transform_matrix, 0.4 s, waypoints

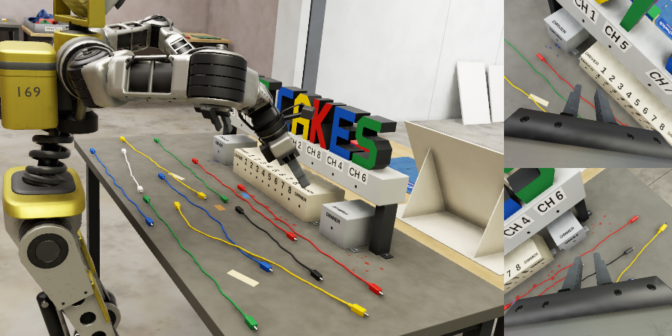R 477 -289 174, 56 -15 -81, -30 -95 -3, 22. L 457 163 175, 49 33 -81, 61 -79 4, 26. Base. Camera -99 -1275 557, 40 87 -31, 92 -39 8
right matrix: 0.771 -0.302 0.560 0.477 -0.263 -0.953 -0.152 -0.289 0.580 -0.030 -0.814 0.174; gripper: 0.022
left matrix: 0.624 0.613 0.485 0.457 0.516 -0.789 0.334 0.163 0.587 0.042 -0.808 0.175; gripper: 0.026
base: 0.000 0.000 0.000

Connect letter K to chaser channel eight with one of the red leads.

right matrix: 0.665 -0.580 0.470 0.498 -0.494 -0.814 -0.306 -0.335 0.560 -0.029 -0.828 0.145
left matrix: 0.486 0.783 0.390 0.469 0.667 -0.620 0.414 0.135 0.566 0.059 -0.823 0.143
